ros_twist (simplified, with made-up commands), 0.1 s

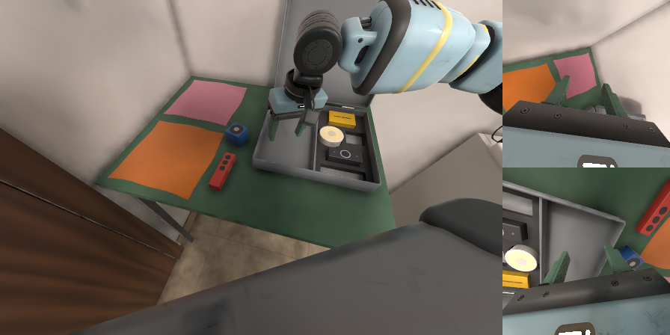R 516 -194 97, 10 5 -99, 1 100 5, 65. L 729 93 397, 62 -9 -78, 42 -81 42, 59. Base. Camera 215 -19 416, 56 -15 -81, -27 -96 0

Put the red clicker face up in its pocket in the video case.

right_twist: {linear: {x: -0.016, y: 0.229, z: -0.003}, angular: {x: -0.02, y: 0.17, z: -0.75}}
right_gripper: {position: 0.061}
left_twist: {linear: {x: 0.000, y: 0.000, z: 0.000}, angular: {x: 0.00, y: 0.00, z: 0.00}}
left_gripper: {position: 0.059}
cmd_vel: {linear: {x: 0.000, y: 0.000}, angular: {z: 0.00}}
